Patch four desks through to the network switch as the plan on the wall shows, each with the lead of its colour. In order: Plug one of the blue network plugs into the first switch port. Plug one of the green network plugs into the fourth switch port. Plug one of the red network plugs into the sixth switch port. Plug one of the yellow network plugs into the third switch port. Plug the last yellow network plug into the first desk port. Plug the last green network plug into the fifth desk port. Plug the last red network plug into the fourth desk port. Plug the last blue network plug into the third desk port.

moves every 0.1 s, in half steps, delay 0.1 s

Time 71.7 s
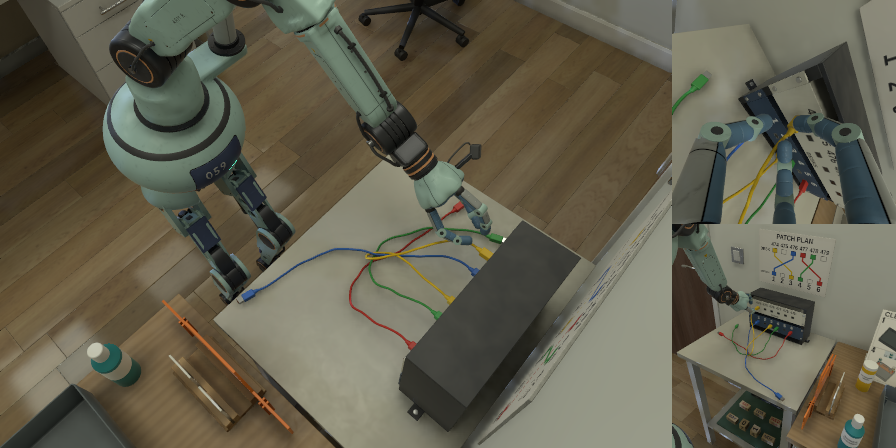C559 R558714373564559451471459413029t500477646i518510646m480512647e467608424

R519570566502480504500
R520576563501480502500i501501500
R522574552503480501500
R522572541503482501500i501500500
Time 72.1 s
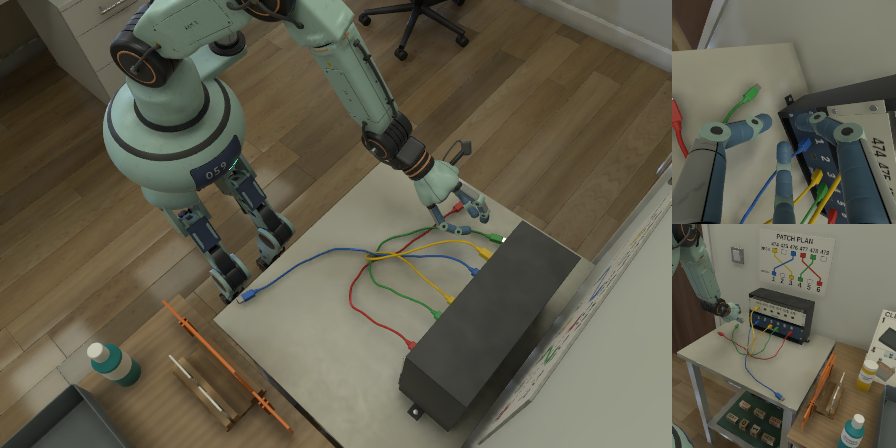C559 R562729387570560462485460410031t500476646i520512646m479512646e474615425

R517560525501484502500
R514544513500486500500
R508524503500490500500
hold
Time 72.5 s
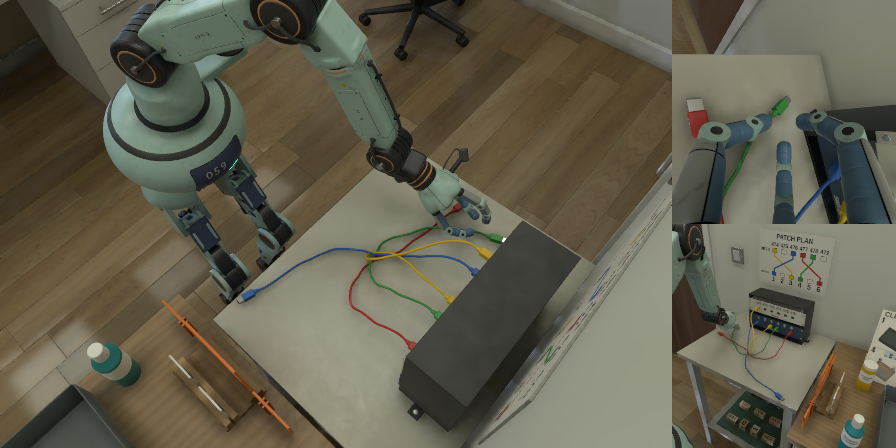C559 R566741393573561470496460408031t500476646i521512646m479512646e480625424

R500500500
hold
hold
R507502497
R517506493499500498500
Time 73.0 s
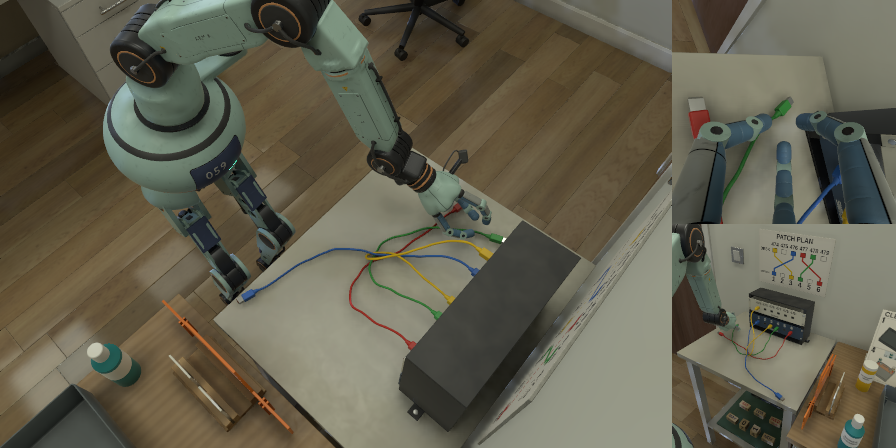C559 R566741393573561471497460408031t500476646i521512646m479512646e481626423

R529512488498500496500
R539516484498500494500
R537520484498500494500
R528522488i499500500m501500500
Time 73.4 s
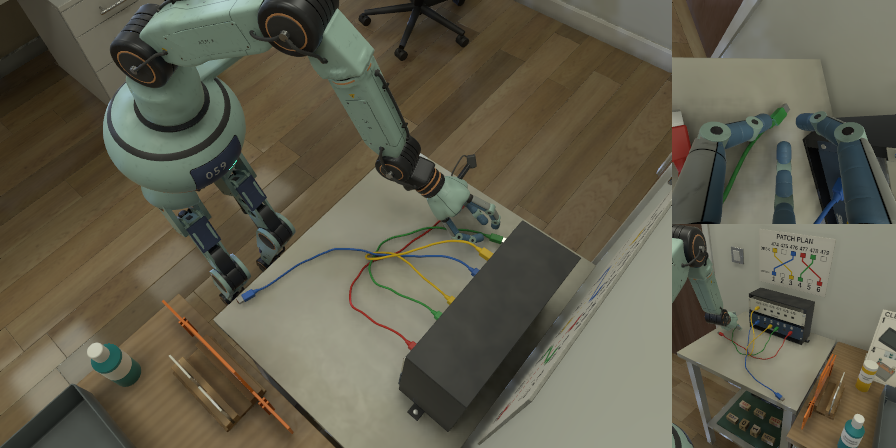C559 R572744390575559470496459409031t500476646i521512646m479512646e483631422

R518522492t500502499i497499499m503498499
R513518495t500505498i493496497m507496497
R507514497t500504500i496498500m504498500
R502510499t500502501m502499501
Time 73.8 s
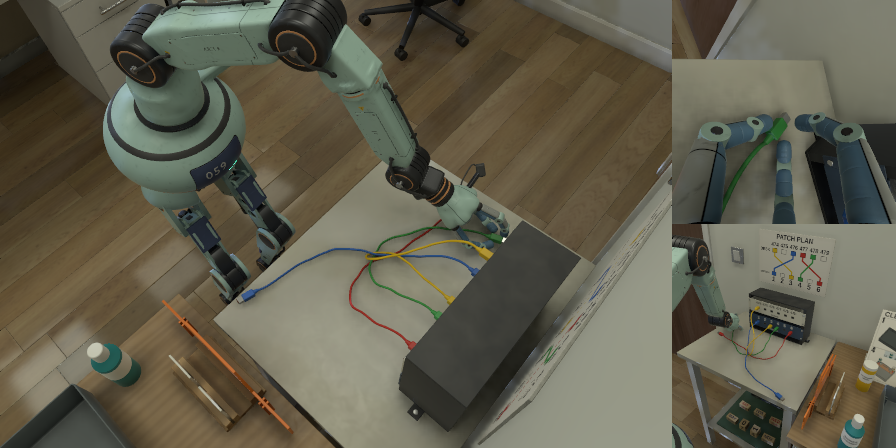C559 R577748388575558470495459409026t500478645i518511645m482510645e486637422

Rt500501502i500500502
Rt500500501i498499499m502499499
R500504500500500500500t500504498i492495496m508495496
Rt500509496i487492493m513492493
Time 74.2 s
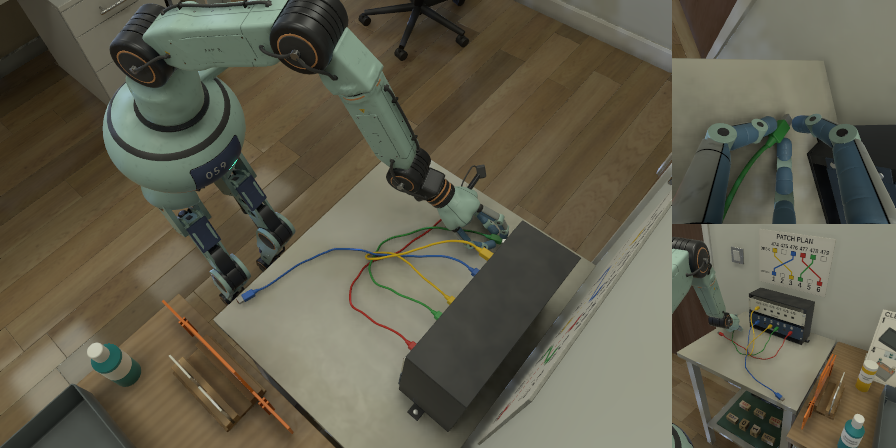C559 R577749388576558470495459409020t500483646i516509646m485509646e486638421

Ri488493494
Ri493496497m509492495
Rt500504499i501501502m503493498
R500498500
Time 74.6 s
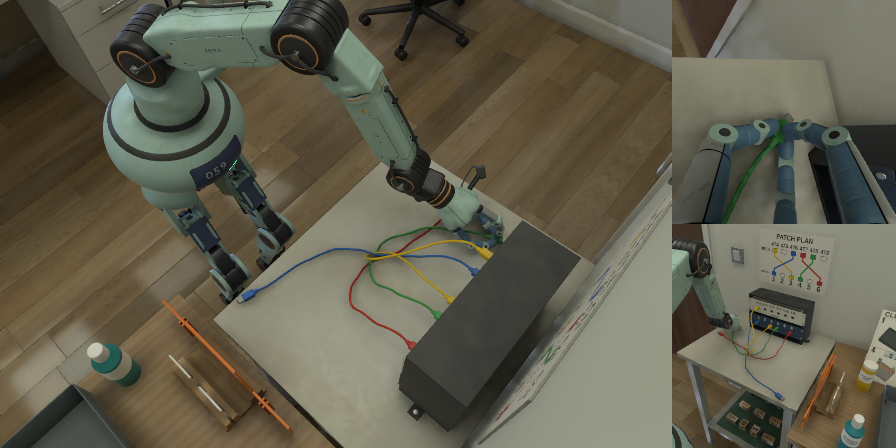C559 R577749388576558470495459409007t500485645i505503641m489509644e486638421

R500496500i502501501
R500488500t500502499i502501501m502494498
R500482500t500502499i503502501m500495499
R500480500
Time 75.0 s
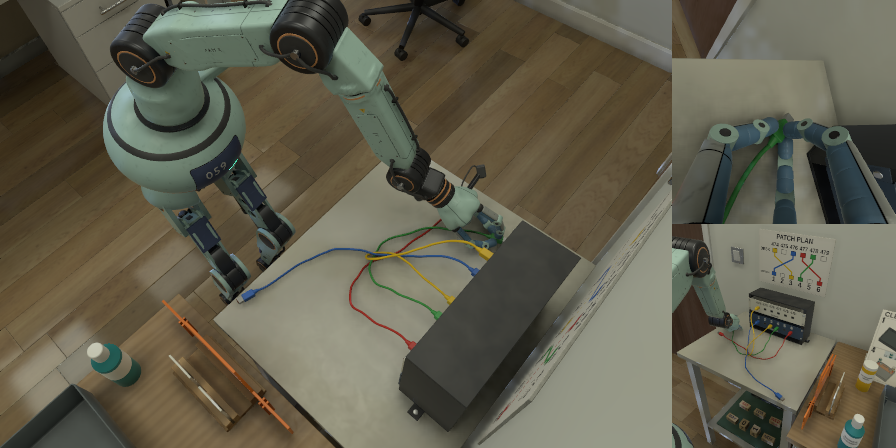C559 R577748388576558470495459409009t500484646i507504643m488508645e486637422

R500482500
R500488500t500504498i500499500m503496498
hold
hold
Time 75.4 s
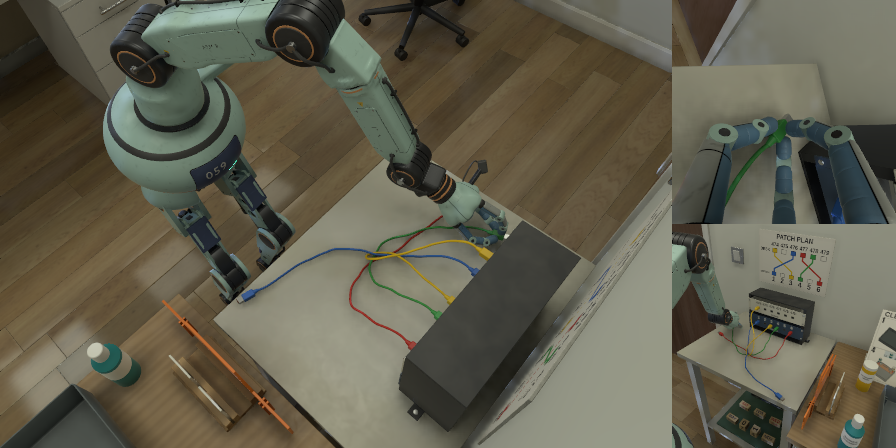C559 R577744388576558470495459409012t500484646i509505644m487508645e485635422

hold
R498482501t500504498i498499499m505494497
R494460500500502500500t500508497i494497497m509492495
R486436497499504498500t500509496i493497496m511491494
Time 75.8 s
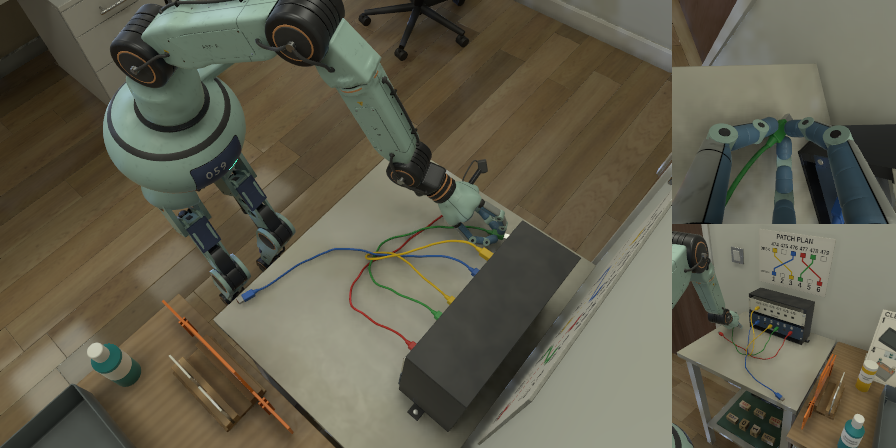C559 R577743388576558470495459409011t500484645i508504643m487508645e484633422

R478420494501506497500
R469410487501508497500t500510496i496498498m511490494
R459410480499510498500t500512494i495497497m513488491
R448414470499510498500t500515492i492495495m516486488
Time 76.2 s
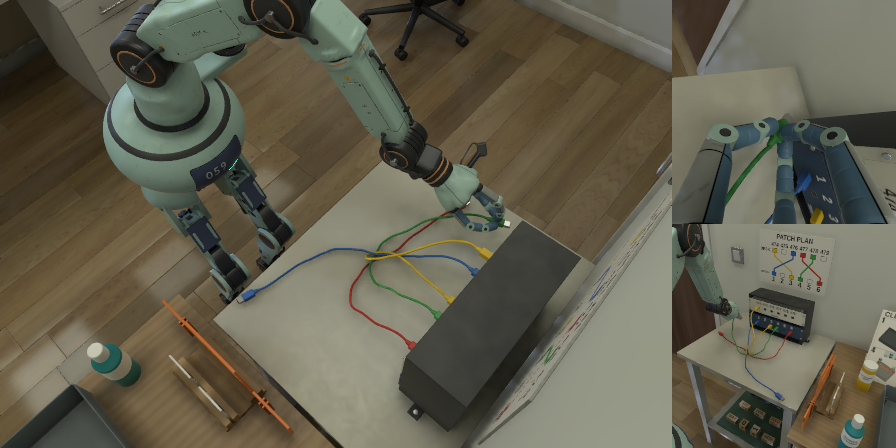C559 R572727387575557467491459409006t500485645i503502641m489508645e477620424

R441420462499510498500t500517491i490494493m519484486
R434430456498510496500t500518490i489493492m521483483
R429440450498510496500t500520488i487492490m524481480
R426450442499512498500i488492490
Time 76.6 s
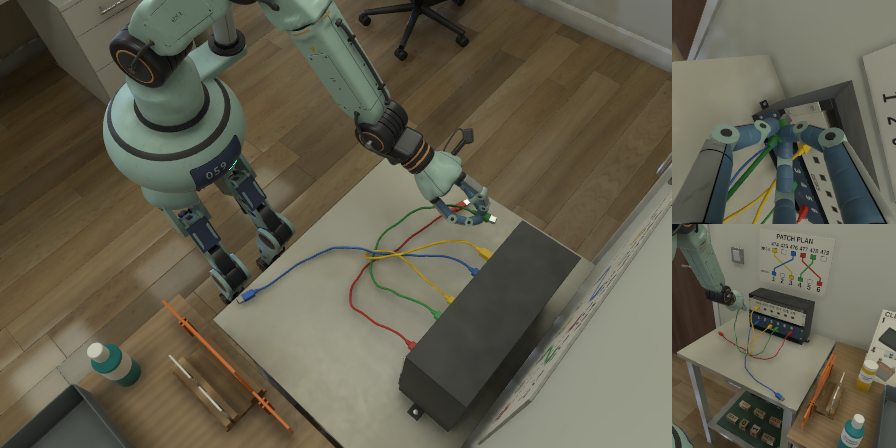C559 R560709379574555461483459410004t500486645i502501640m489508645e465605424

R424460439499512498500
R423472435498512496500
R423482430498512496500t500515492i495496496m517484486
R423496426499512498500t500514493i496497497m516485488
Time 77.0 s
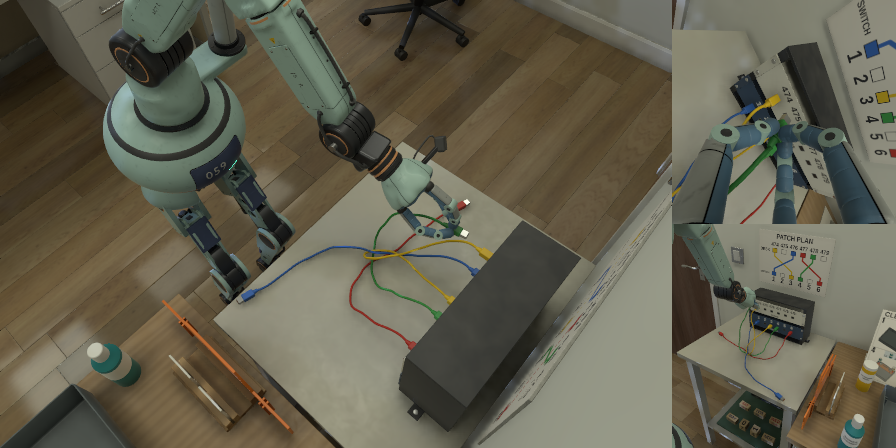C559 R544700365572553455475459412004t500486645i502501640m489508645e454598422

R430512426498514496500m516484487
R442534425497516497500
R459552428497516497500t500515492i495496496m517483486
R483562440498512496500t500514492i496497497m516484487
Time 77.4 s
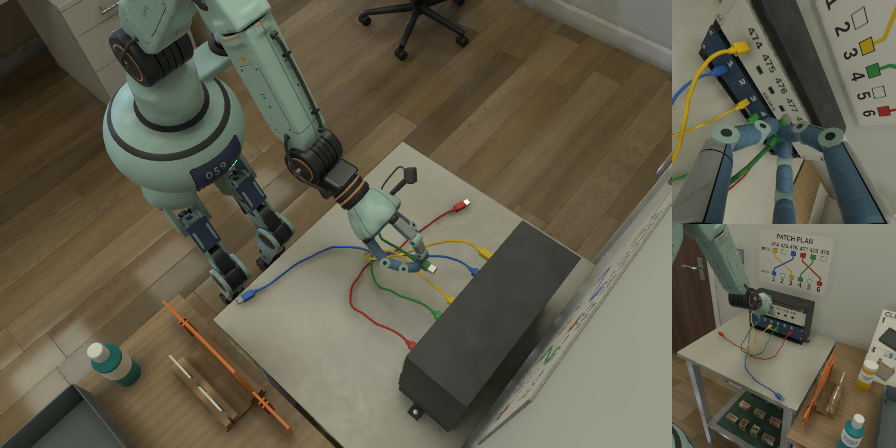C559 R529703349568550447465459416004t500485645i502501640m488508645e450599415

R506558452499508498500t500517491i494495496m519483485
R520536465t500519489i492494494m521481482
R522516475t500521488i489493492m523480480
R512504488t500519489i492494494m521481482
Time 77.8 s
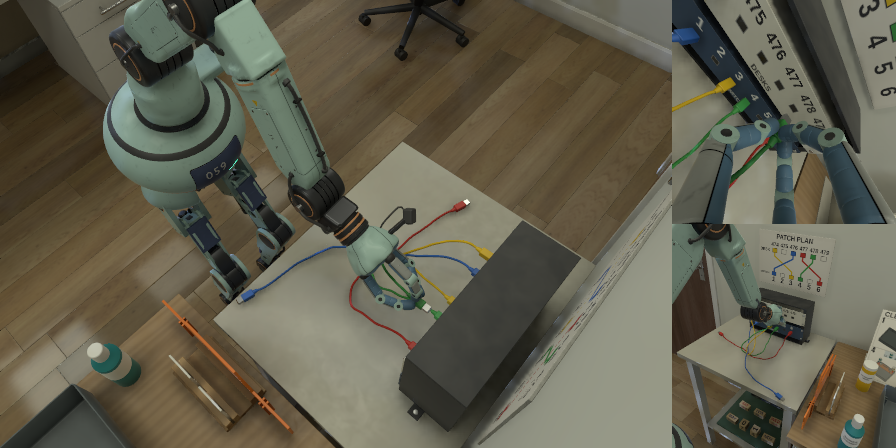C559 R528714338566549443460459418004t500485645i502501640m488507645e455609406

Rt500514492i497497498m516483487
R500500500i498497498
hold
R502500499499502498500m516483487
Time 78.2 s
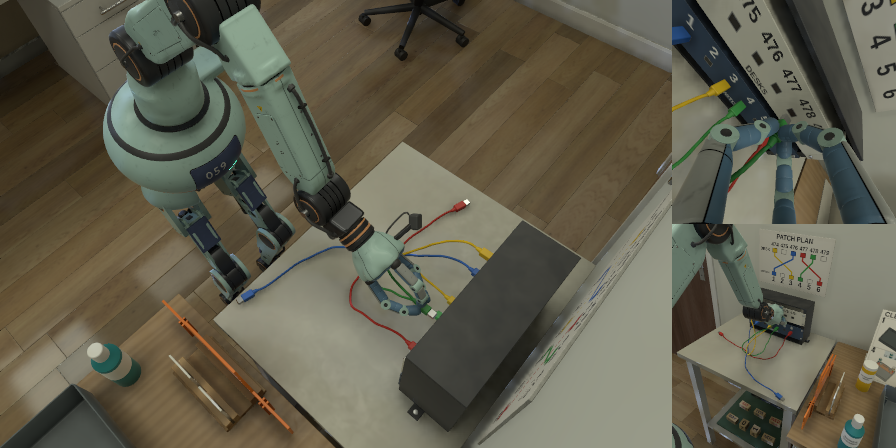C559 R530714336566549443460458418004t500485645i502501640m488507645e456610406

R503500497497502499500
R506500493496504500500
R509500490
R511500491t500515492i498498499
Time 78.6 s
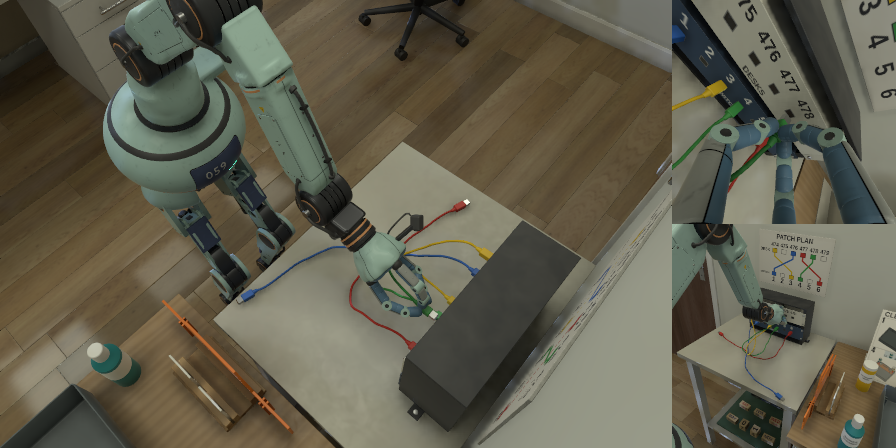C559 R531714335565548441458457420004t500485645i502501640m488507645e457611406

R510500492
R510500492
R511498489
R514498487t500518490i496497498m519481484
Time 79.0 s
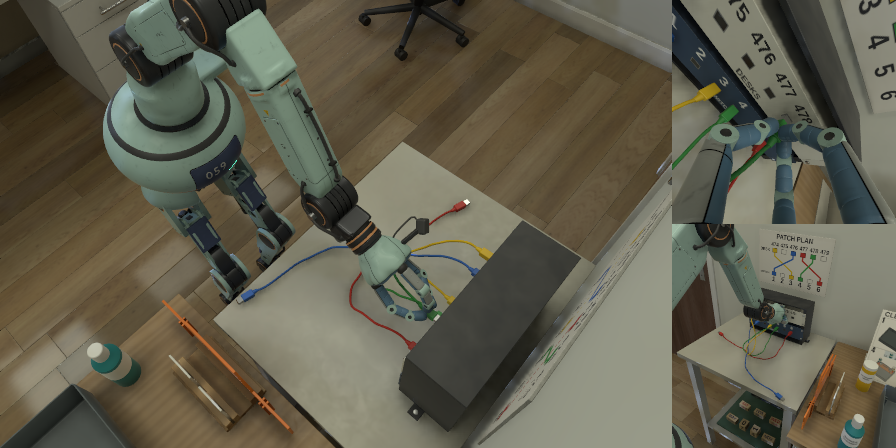C559 R533714334565547440458457420004t500485645i502500640m488507645e458612405

R515500485t499520488i494495495m521480481
R517500484t499522487i492494494m524479479
R517502484i493495495
R515502485t499521488
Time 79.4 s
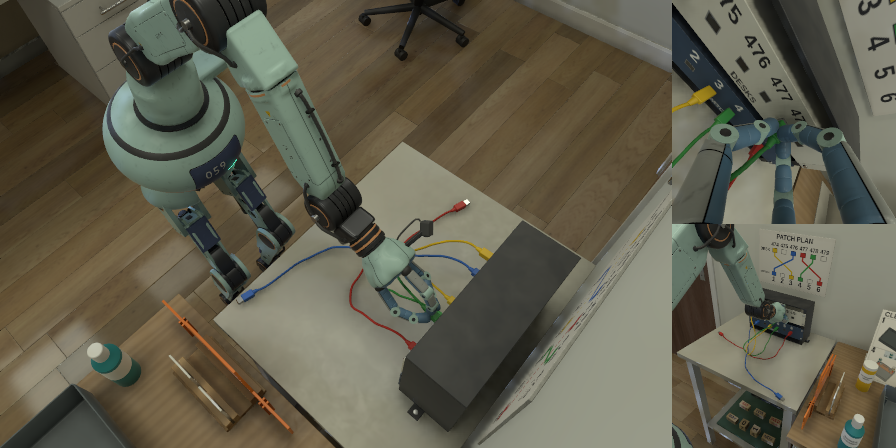C559 R534714332564548440458457420004t500485645i501500640m488506645e458613405

R510502492i487493489m526486481
R505502496
R500502500
R499502503
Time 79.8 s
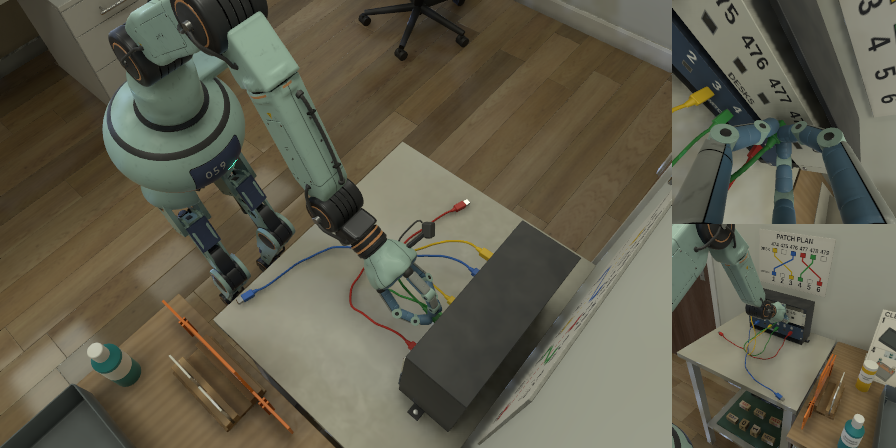C559 R534714332564548440458457420003t500485645i501500640m488507645e458613404

hold
Rt500517491i489493491m522485484
R498500501t500513494i493496495m517487489
hold
R500500500t500510495i495497496m513490491
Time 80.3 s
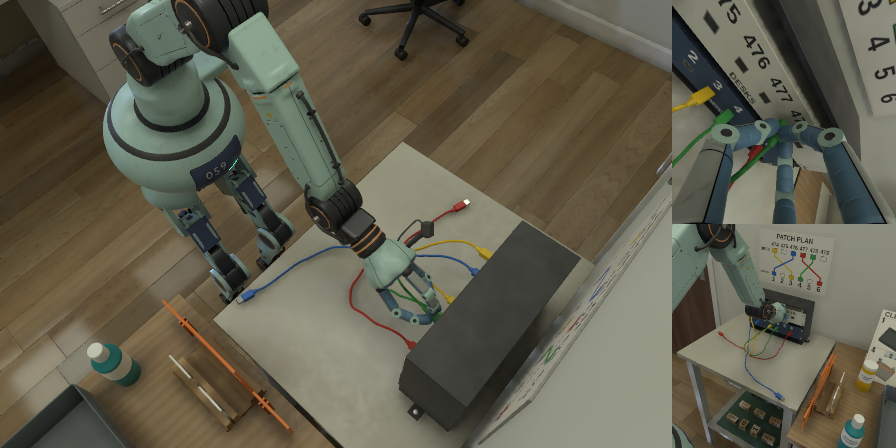C559 R534714332565547440457457420004t500485645i502501640m489508646e458613404

Rt500504498i498499498m505496497
Rt500499500i501501500m499500500
Rt500497500i502501501m498501500
hold
Ri502501500
R498498501t500498499i503502500m498501499
R492488508500498500500t500498500m498501500
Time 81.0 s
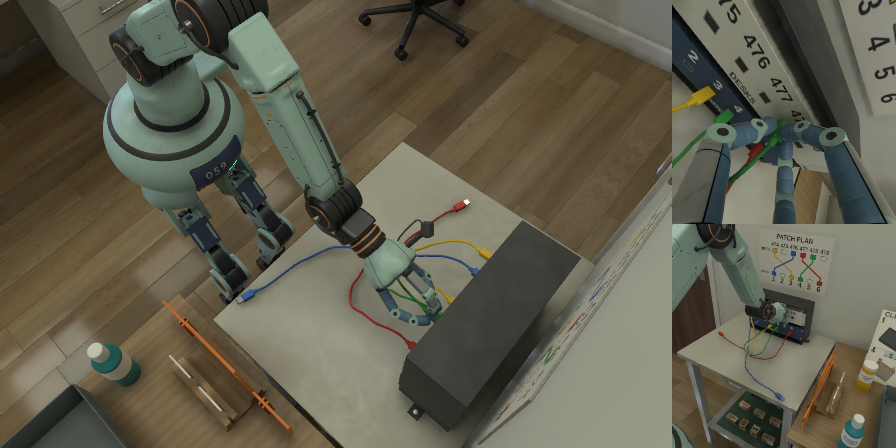C559 R534714332565547440457457420009t500482646i503502640m486510646e458613405

R485478517500496500500t500496500i507504502m496502500
R476476530501488502500t500497501i511506504m495502501
R472480542502478504500t500497501i512507505
R475492558502470504500t500498501i509505504m497501501
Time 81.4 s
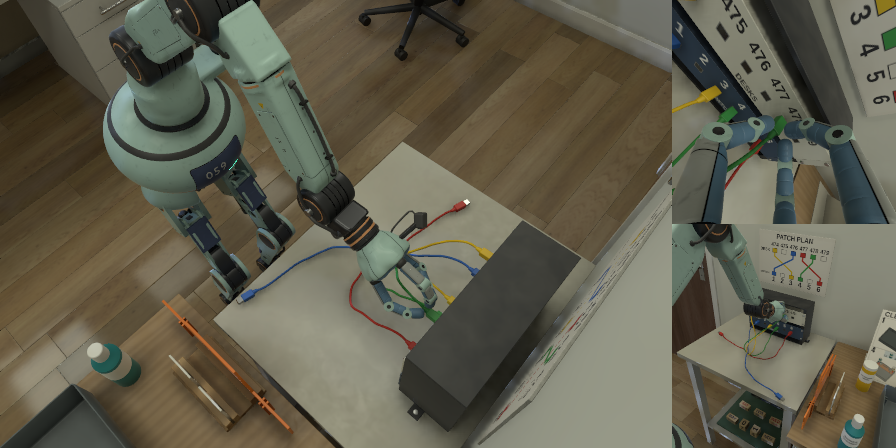C559 R531711336567548443461457418019t500479646i510506642m483511646e455608406

R479502574503464503500i506504503
R489514587504462505500t500499500
R497522595502462506500t500499500i502501501m499500500
R504528598502464506500i502501500
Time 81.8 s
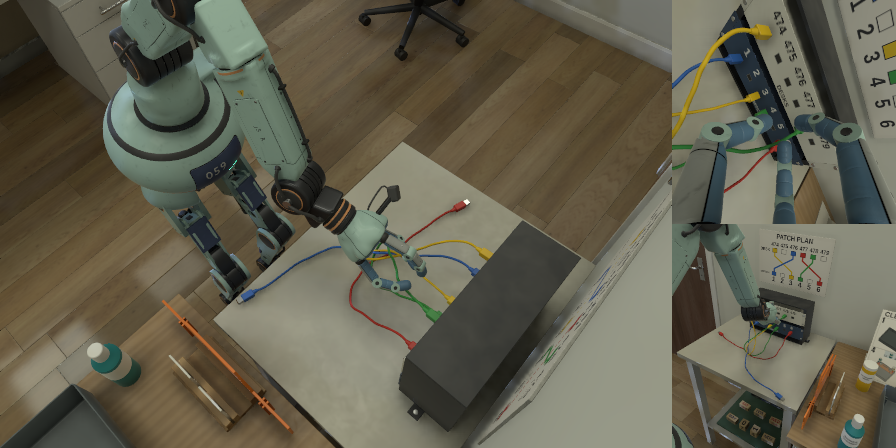C559 R527711351577551461483457411029t500477646i519511646m480512647e450603408

R509530598504466505500
R513534599502466506500
R519540596502466504500
R525544591502466504500
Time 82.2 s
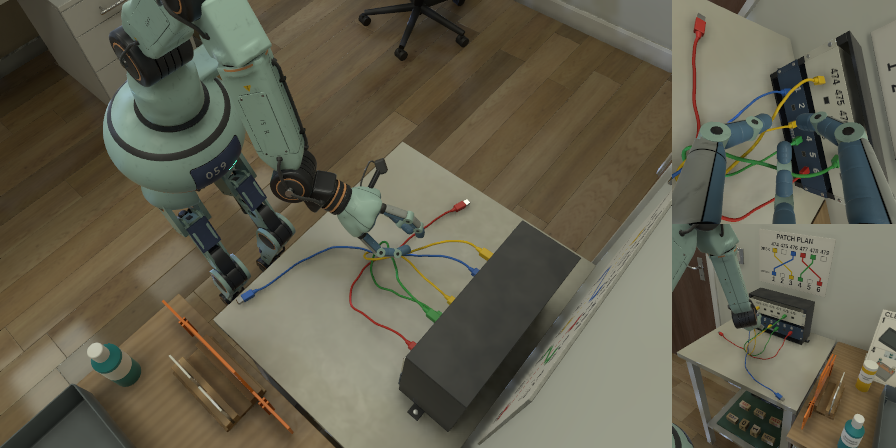C559 R528717373582554482508458410032t500476646i521512646m480512647e452603410

R529546590502466506500
R536546585500464506500
R541548576500464504500
R545550561500462504500
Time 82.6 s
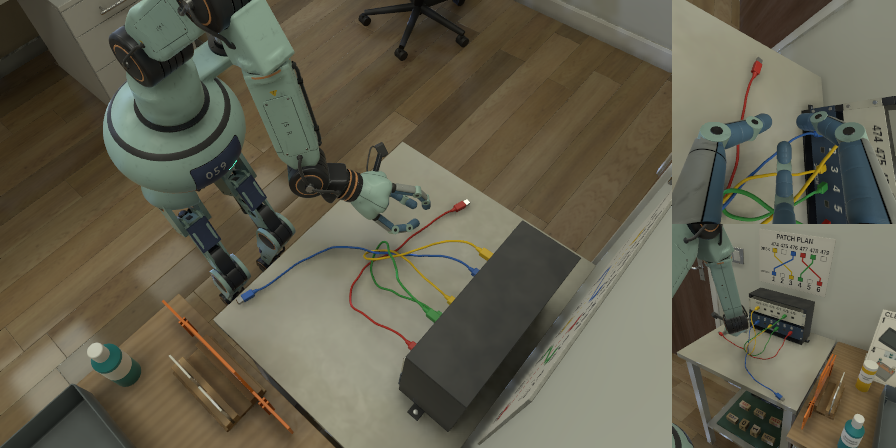C559 R534727393582557503531459414032t500476646i521512646m480512647e459609410

R548548543500464504500
R549542523500466504500
R544532507500470504500
R533524497500476504500
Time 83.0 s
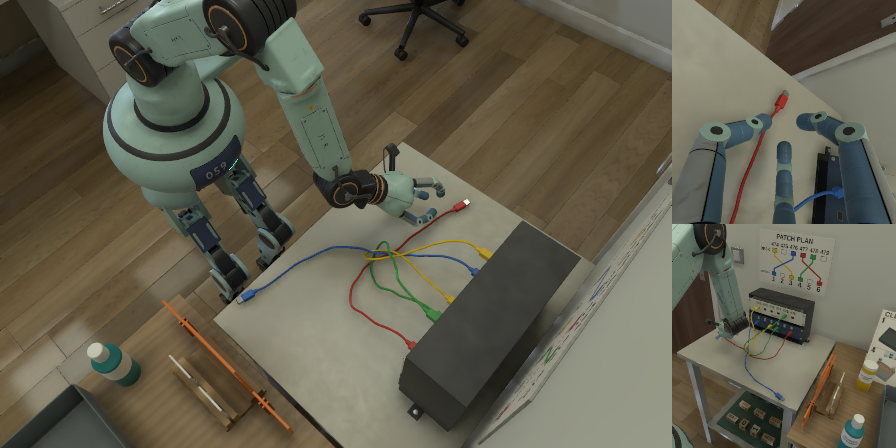C559 R544737404576560523554460426032t500476646i521512646m479512647e468619409

R523516493499484503500
R512508493
hold
R500500500500500500500
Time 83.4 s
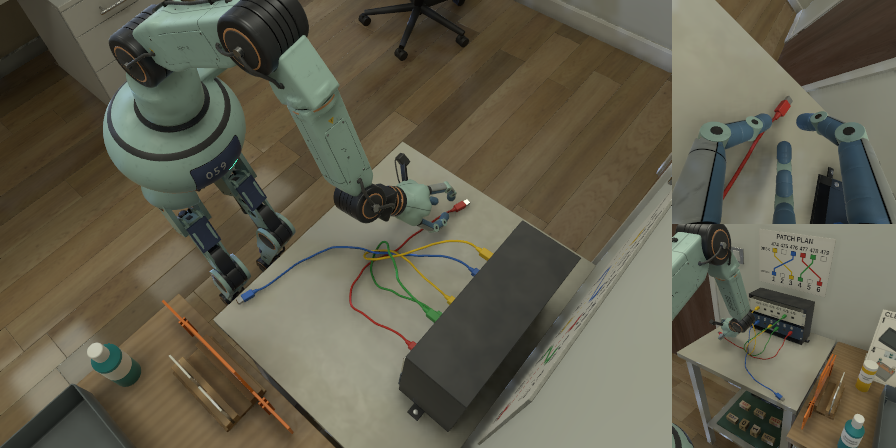C559 R550741404572562533564461434032t500476646i521512646m479512647e471625407

hold
hold
R510504504
R523510508501498497500
R534516514
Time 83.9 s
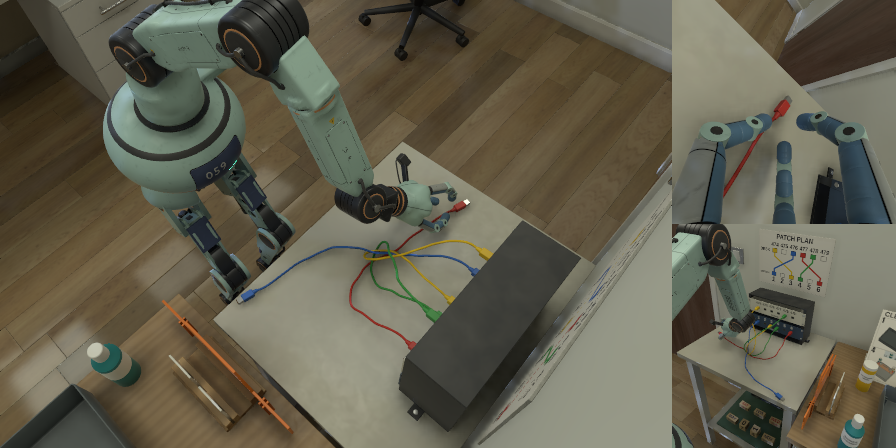C559 R551741404572562533564461434032t500476646i521512646m479512647e471626407

R539518516501496497500
R536522513501498497500
R526524511501500497500
R516520508t500503499i496497498m505497498
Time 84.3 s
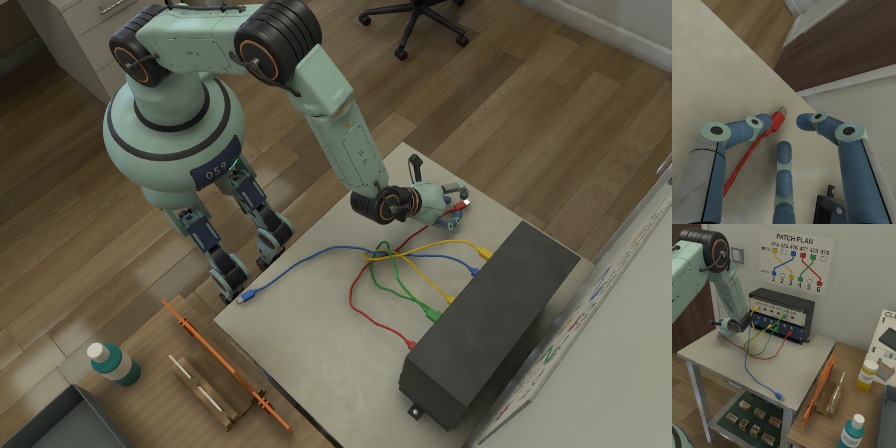C559 R558745407572560535565460435032t500476646i521512646m479512647e476632408

R509516505t500504500i497498500m504497500
R503512503t500504500
R500508500t500503501i498499501m502499501
Rt500499501i499500500
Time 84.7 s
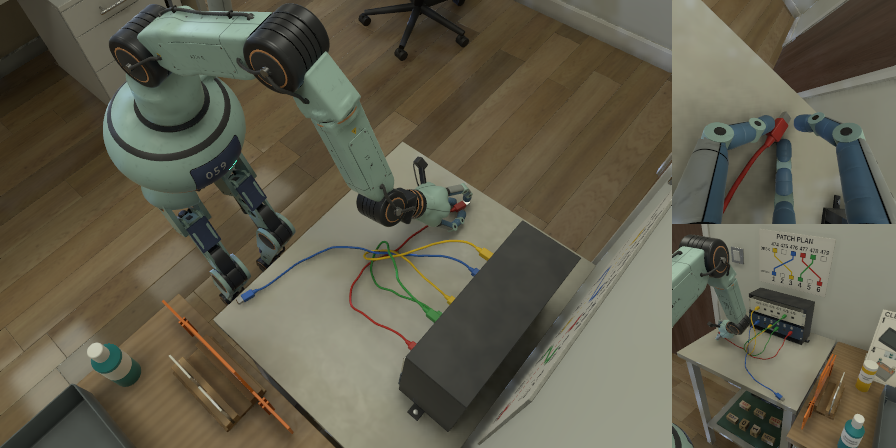C559 R561749408572559535564460435024t500481646i518510646m483510646e478636408

Rt500503499i494497498m506496498
Rt500507497i489494495m511493494
Rt500509496i487492494m513492493
Rm510493494
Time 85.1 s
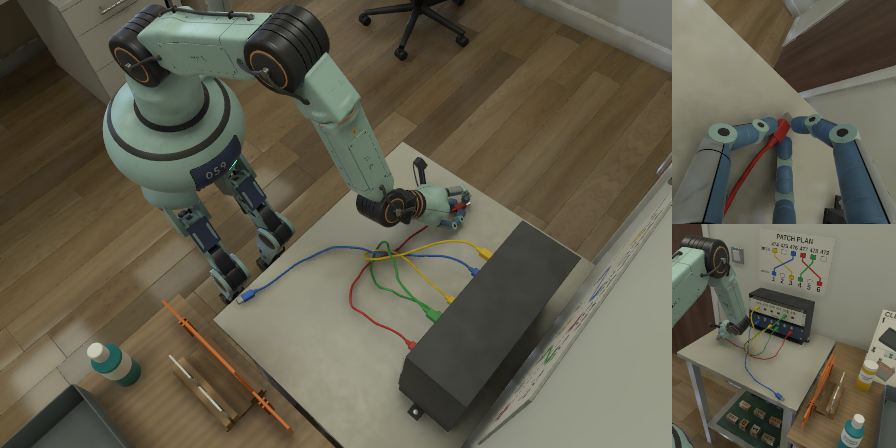C559 R561749408572559535564460435014t500484645i513508644m488509645e478636408

Rt500506498i497498499m506492497
Rt500505499i502501502m503492498
R502500499i502501501
R502496499t500506498i500500499m505491496
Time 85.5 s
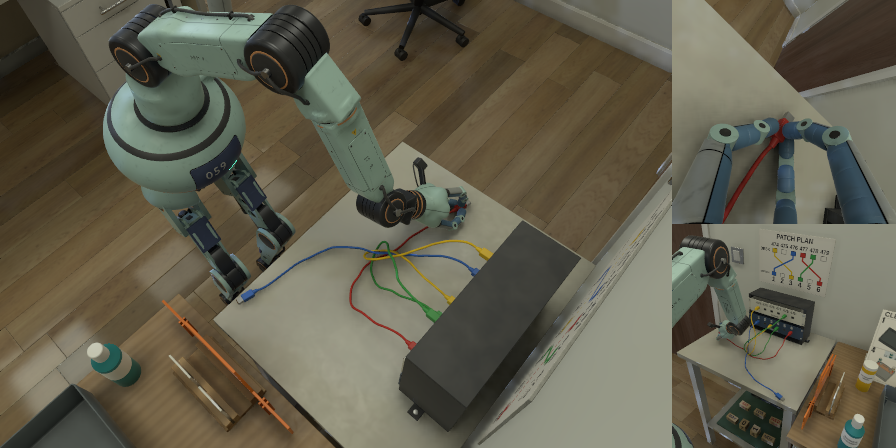C559 R560749408572559535564460435008t500485645i506504642m490509645e478636408

R500490500t500507496i497499498m507490494
R500482500t500504498i501501501m503493497
R500480500t500502499i504503503m500494499
R501480502t500503499
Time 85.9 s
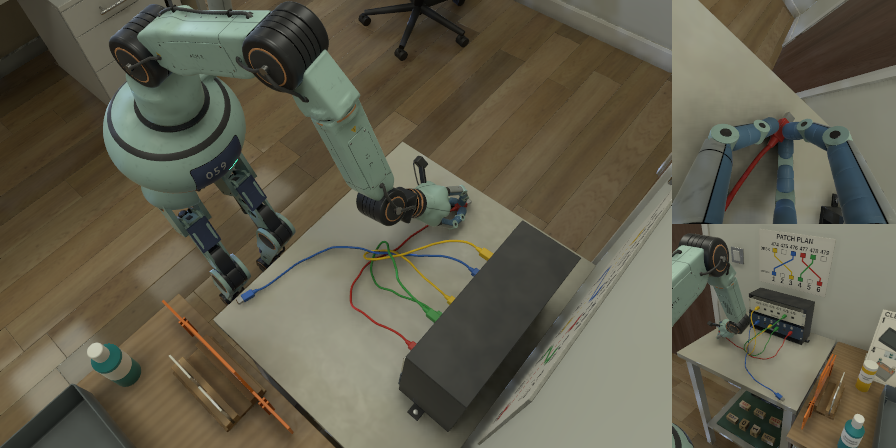C559 R561747408572560535564460435008t500485646i506504641m489509645e478634409

hold
R500496500i501500500
hold
hold
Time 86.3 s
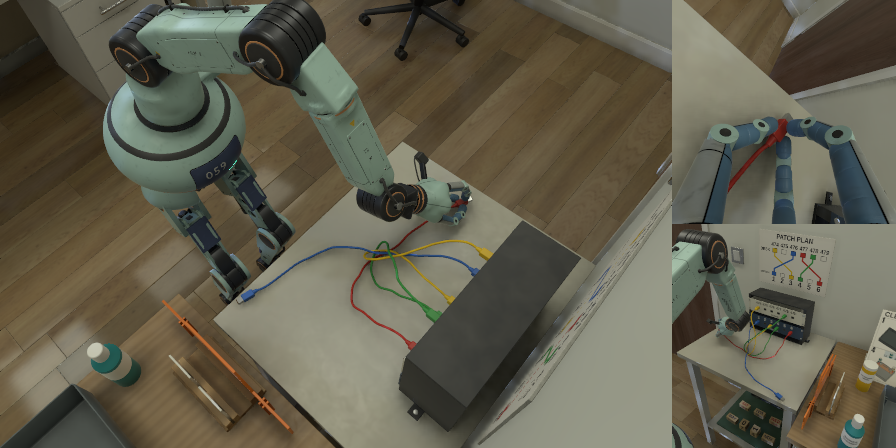C559 R561745408572560535564460435013t500484646i510506644m487507646e477632409

R491486504500504500500t500505497i499499499m505495497
R481468506501510497500t500509496i495497497m509493495
R473452503501520497500t500509495i494496496m510492493
R465444495501528497500t500510496i494497497m511491494
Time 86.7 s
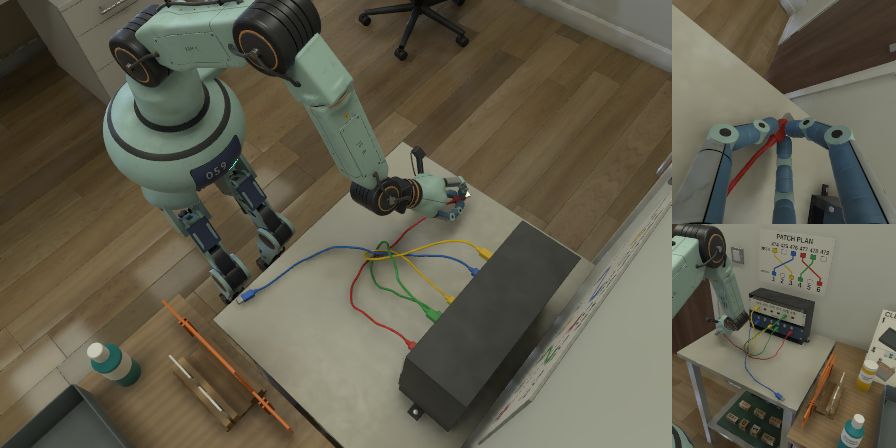C559 R558740409575559531560460431010t500485645i508504642m488508646e475628410

R459442480501532497500
R455446465501534497500m509489494
R453448450499536498500t500511494i496498498m512487491
R455454439499536498500t500513493i494496496m515485489
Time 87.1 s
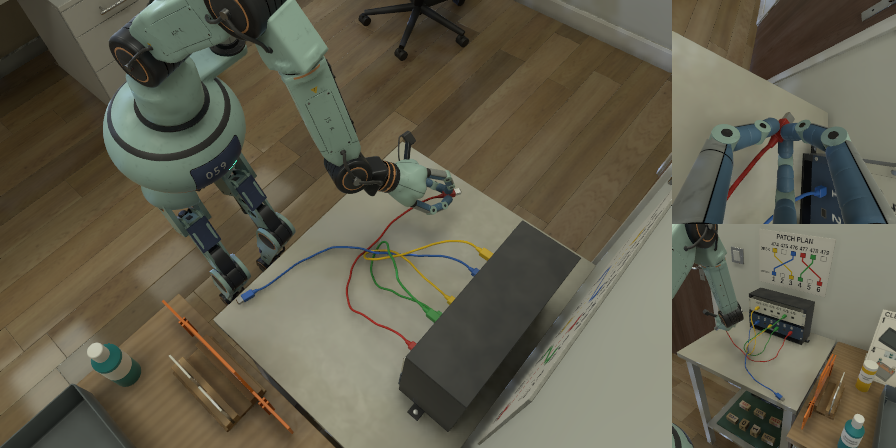C559 R549728402581557512541459418006t500486645i504502640m489509646e467614414

R455458430501536497500t500515492i492495495m517484487
R456462421501538497500t500517490i490494493m520482484
R458466416499538498500t500520489i488493492m522481482
R461472412499536498500t500521488i488493491m524480480
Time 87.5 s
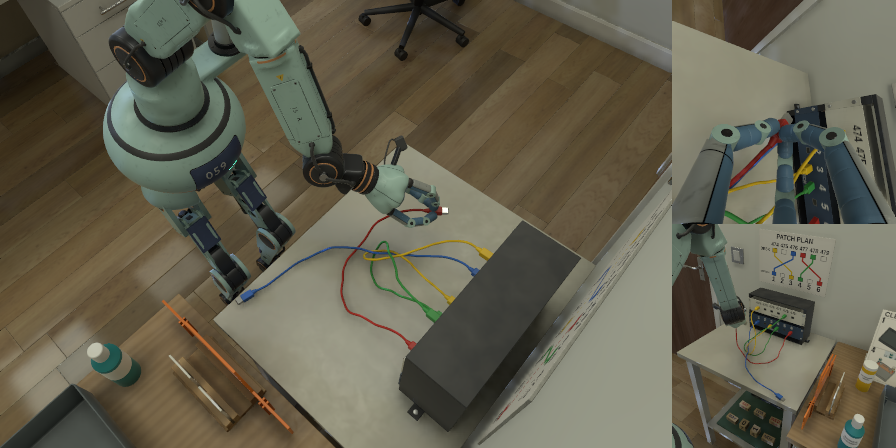C559 R540719386583555490516459410004t500486645i502501639m489508646e459606415

R466476410498536496500
R472482412498538496500
R479486413497538499500
R486490421497538499500
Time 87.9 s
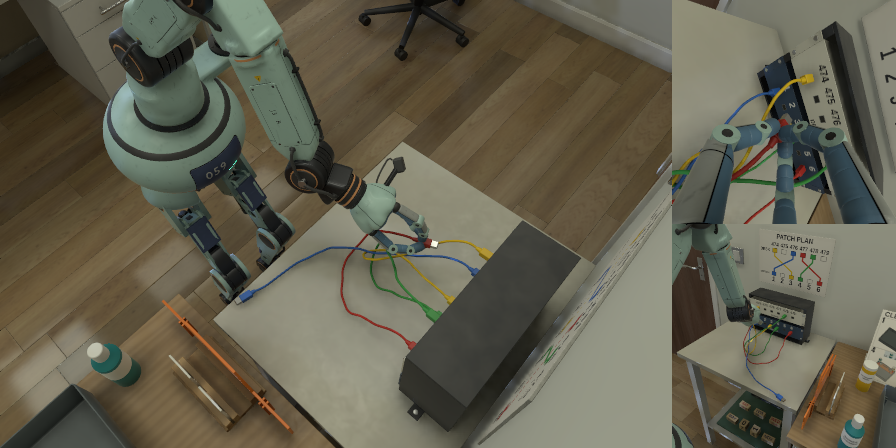C559 R533714366578553467490459409004t500486645i502501640m489508646e454603413

R493496431497538497500
R500500439497536497500
R512506447497530499500m523479480
R524508455499522498500
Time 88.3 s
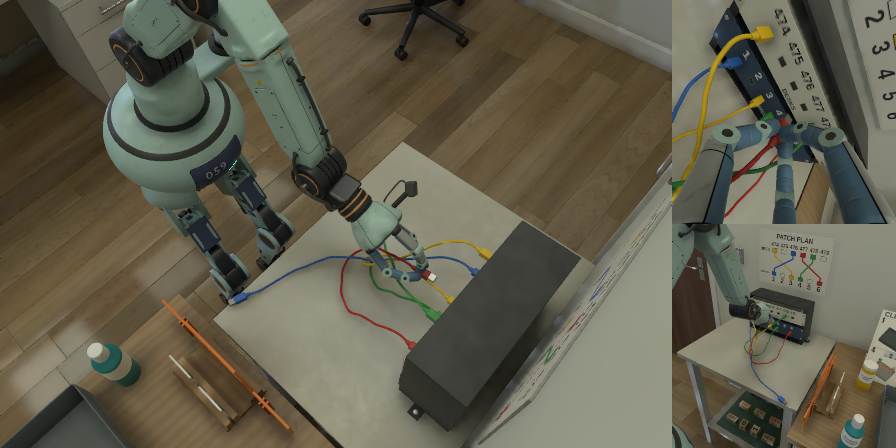C559 R531713351568552448467458416004t500486645i502501640m489508646e455604412

R529508466500512500500
R525506477
R514502487t500519490i489494492m524485483
Rt500515493i494496496m519488488
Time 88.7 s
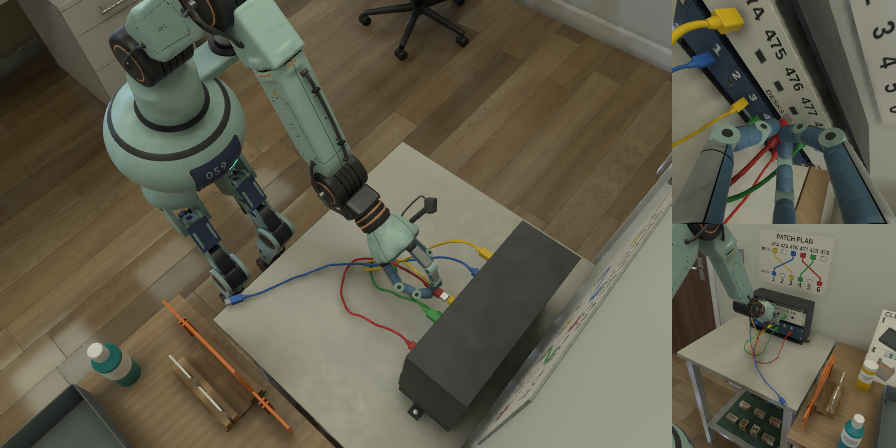C559 R537715344564552443460458418004t500486645i502501639m488508646e459609410

hold
Rm520486487
Rt500515492i493495495
hold
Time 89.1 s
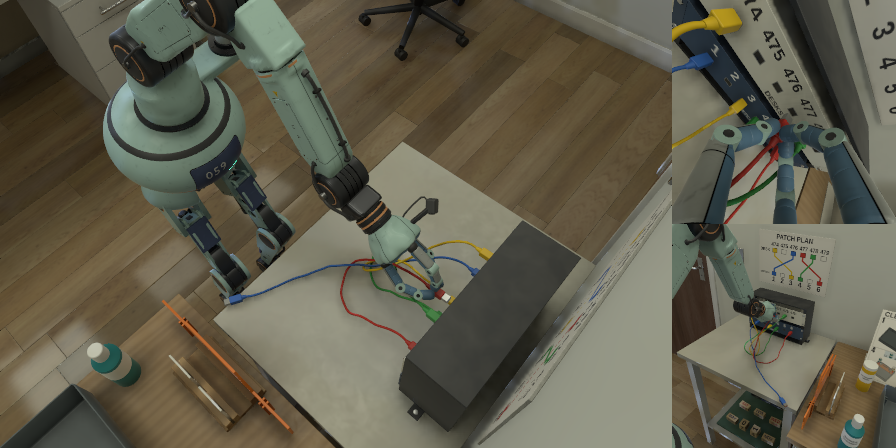C559 R537714344564552443460458418004t500487646i502502640m489509646e459609410

hold
hold
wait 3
R502500499499504498500
R504500498499508498500
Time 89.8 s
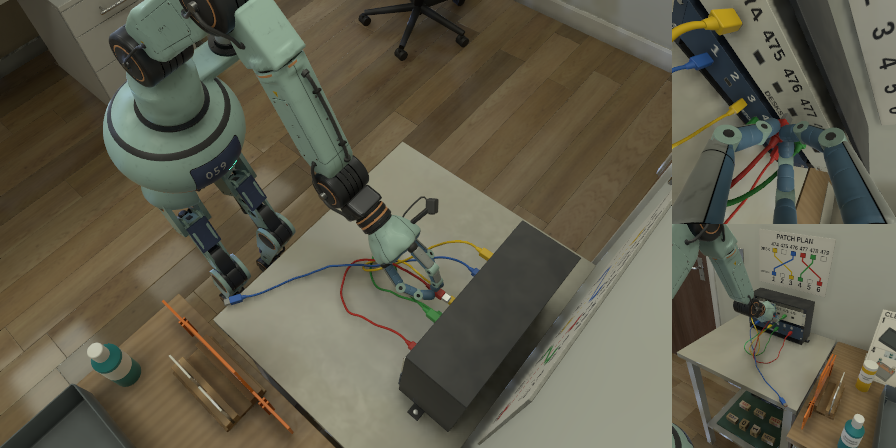C559 R537714344564551443460458418004t500487646i502502640m489509646e459609410

R504502498502508499500
R504502498502508499500
R505500496
R506498493
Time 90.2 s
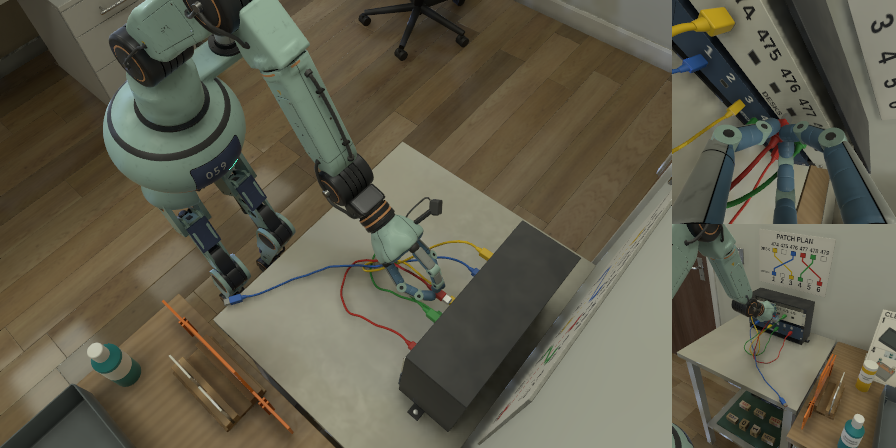C559 R537715343561551439455459421004t500487646i502502640m489509646e461610411

R506500493
R506500493
R508500492
R510500492
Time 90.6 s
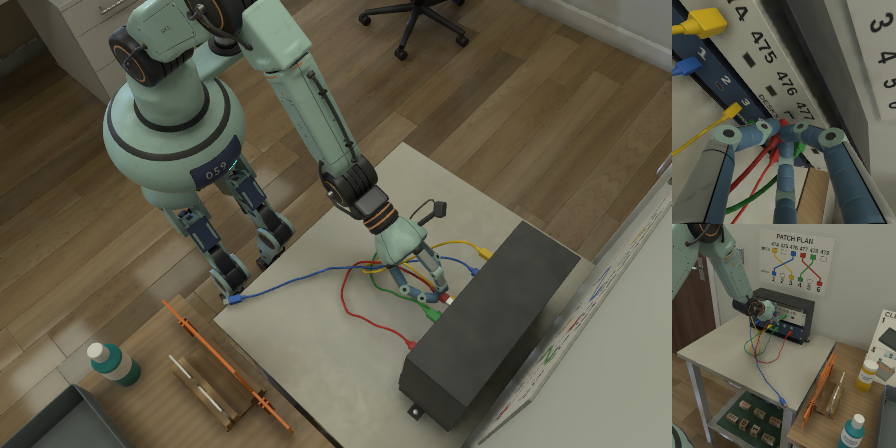C559 R539714342560551439455459421004t500487646i502502640m489509646e461611411

R511500491
R514500487t500518490i490494493m523484484
R517500484t500520489i488492491m525483481
R516500482t500522487i486491489m528482478
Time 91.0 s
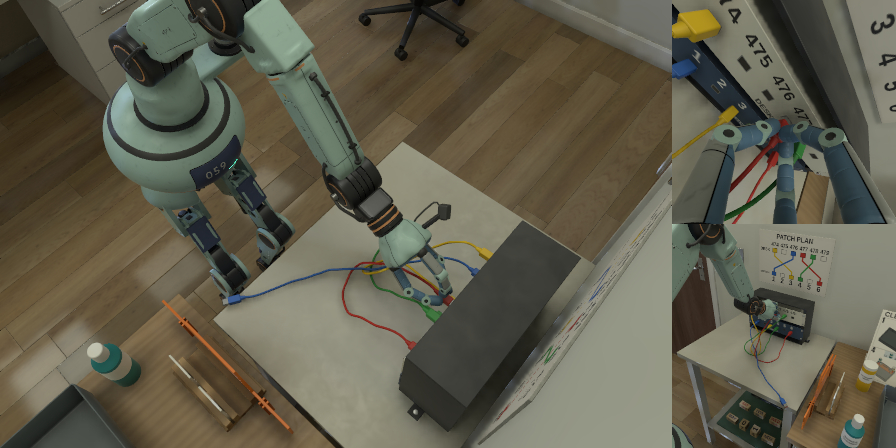C559 R540714341560551439455459421004t500487646i502501640m489509646e462612410

R516502482
hold
R507502495
R504502498
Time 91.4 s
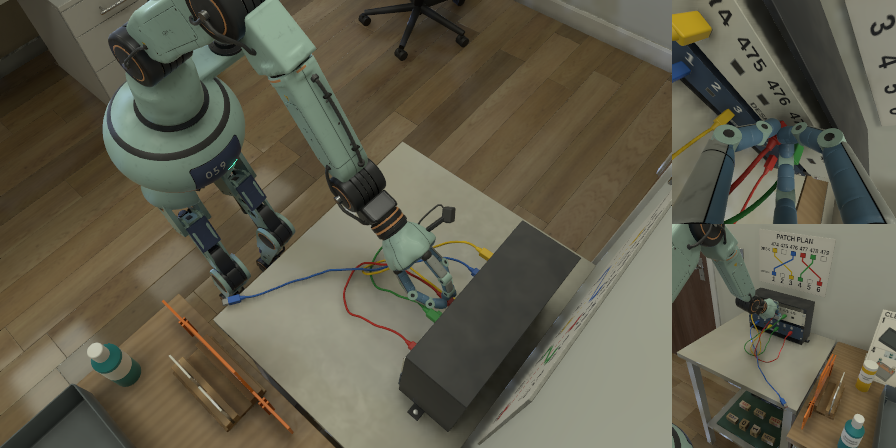C559 R542714339560551439455459421002t500487646i500501638m490509646e462612410

R500502500
R497502503
hold
Rt500516491i492495494m520484485
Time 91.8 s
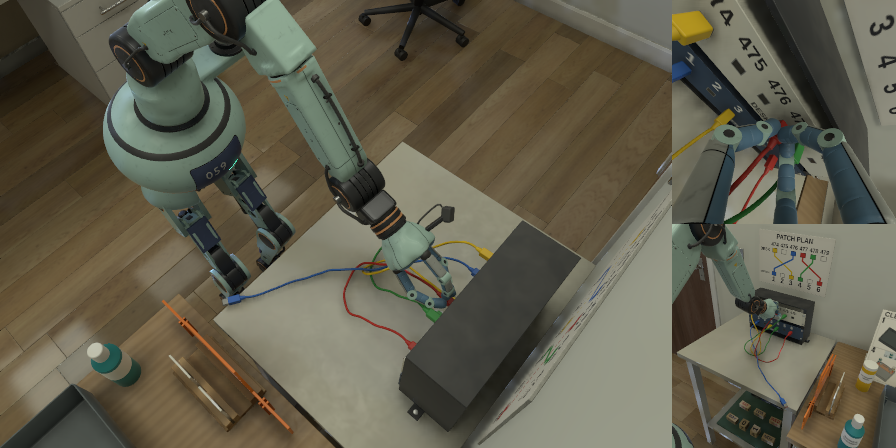C559 R541714339561551439455459421002t500487646i500501639m490510646e462612410

Rt500517491i491494493m521483484
Rt500519489i489492491m523482482
Rt500516491i490494492m519485486
Rt500505497i497498497m507495496
Rt500499500i501501500m499501500
Rt500497500i503502500m497501500
R498500501t500496500i504502501m497501500
